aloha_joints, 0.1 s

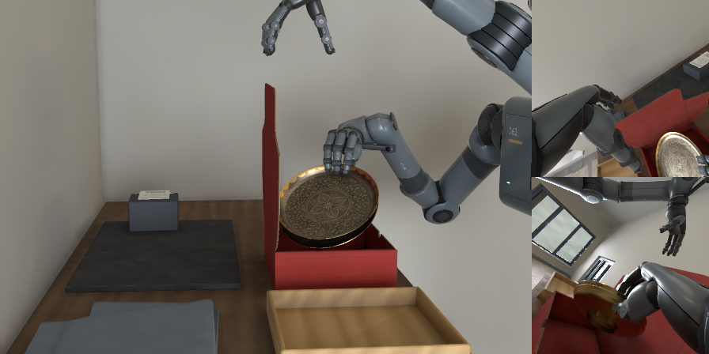R joints 10 40 1 137 87 -52 -21, 496 -82 201, 34 66 -67, 30 60 74, 2, tips 17 38 122, 25 58 124, 6 56 123, -13 57 121. L joints 121 38 -66 49 -97 96 -142, 607 -7 453, 0 0 -100, -100 0 0, 96, tips 17 13 122, 29 -106 123, 6 -107 125, -18 -107 121. Torso joints 526. Base. Camera 915 1430 454, -16 -97 -17, -99 17 0
[2.115, 0.664, -1.149, 0.863, -1.693, 1.671, -2.485, 1.00, 0.017, 0.013, 0.122, 0.029, -0.106, 0.123, 0.006, -0.107, 0.125, -0.018, -0.107, 0.121, 0.172, 0.692, 0.021, 2.388, 1.516, -0.900, -0.371, 0.02, 0.017, 0.038, 0.122, 0.025, 0.058, 0.124, 0.006, 0.056, 0.123, -0.013, 0.057, 0.121, 0.526, 0.000, 0.000, 0.000]

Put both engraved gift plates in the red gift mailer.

[2.115, 0.666, -1.149, 0.866, -1.693, 1.671, -2.484, 1.00, 0.017, 0.013, 0.122, 0.029, -0.106, 0.123, 0.006, -0.107, 0.125, -0.018, -0.107, 0.121, 0.155, 0.685, 0.024, 2.390, 1.524, -0.893, -0.394, 0.00, 0.016, 0.059, 0.114, 0.024, 0.043, 0.118, 0.006, 0.051, 0.121, -0.013, 0.051, 0.118, 0.526, 0.000, 0.000, 0.000]
